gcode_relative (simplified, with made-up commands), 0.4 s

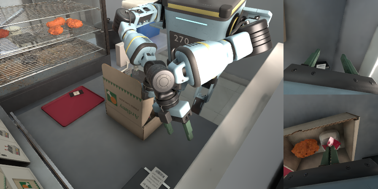R 525 41 74, 29 0 -96, 0 100 0, 4. L 599 259 171, -10 41 -91, 4 91 41, 68. Base. Camera 979 409 630, -60 -51 -61, -66 75 3

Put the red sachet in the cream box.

T1 G91 G1 X-0.7 Y0.3 Z-3.6 A0.0 B0.0 C0.0 S6.7
